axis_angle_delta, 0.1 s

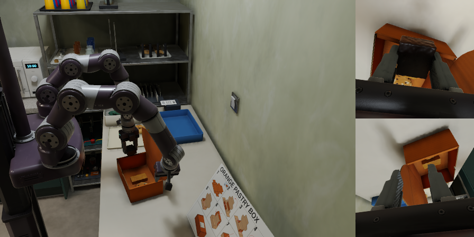R 436 -238 1002, 0 50 -87, -99 15 9, 44. L 390 122 929, 0 1 -100, 99 13 0, 52. Base. Camera 98 -1112 1803, 37 80 -48, 91 -41 2

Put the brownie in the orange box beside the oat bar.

right position: 0.0 0.0 0.0
left position: 0.6 -4.1 -0.2; rotation: -0.10 0.03 -0.99 6.5; gripper: 5.1
